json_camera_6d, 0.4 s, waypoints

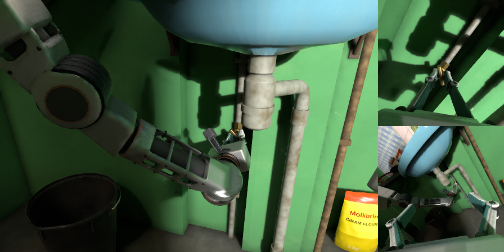R 198 56 191, -25 -29 93, 88 32 34, 144. L 148 33 760, 30 -35 89, 88 -26 -40, 22. Camera 769, -1 -93 -36
{"right": {"position": [0.198, 0.056, 0.191], "rotation": [0.397, -0.902, -0.171, 0.883, 0.324, 0.339], "gripper": 0.144}, "left": {"position": [0.148, 0.033, 0.760], "rotation": [-0.370, -0.900, -0.229, 0.879, -0.259, -0.401], "gripper": 0.022}}

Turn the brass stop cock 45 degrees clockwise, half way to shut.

{"right": {"position": [0.198, 0.056, 0.191], "rotation": [0.397, -0.902, -0.171, 0.883, 0.324, 0.339], "gripper": 0.144}, "left": {"position": [0.148, 0.033, 0.760], "rotation": [-0.363, -0.902, -0.233, 0.882, -0.251, -0.399], "gripper": 0.051}}
